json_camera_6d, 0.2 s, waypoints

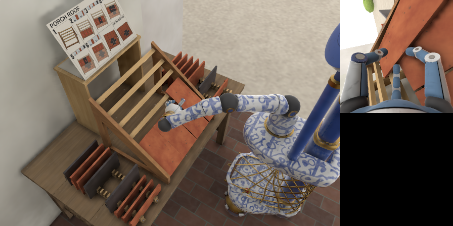R 49 -54 1676, 29 -44 85, -63 58 52, 46, tips 0 -31 146, 28 16 146, -26 15 146. Base. Camera 2173, -1 -63 -78
{"arm": {"position": [0.049, -0.054, 1.676], "rotation": [0.720, 0.685, 0.111, -0.630, 0.578, 0.519], "gripper": 0.046, "thumb": [0.000, -0.031, 0.146], "index": [0.028, 0.016, 0.146], "middle": [-0.026, 0.015, 0.146]}, "base": [0.000, 0.000, 0.000]}

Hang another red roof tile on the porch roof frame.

{"arm": {"position": [0.052, -0.058, 1.679], "rotation": [0.720, 0.685, 0.111, -0.630, 0.577, 0.520], "gripper": 0.046, "thumb": [0.000, -0.031, 0.146], "index": [0.026, 0.015, 0.146], "middle": [-0.027, 0.015, 0.147]}, "base": [-0.001, 0.000, 0.000]}
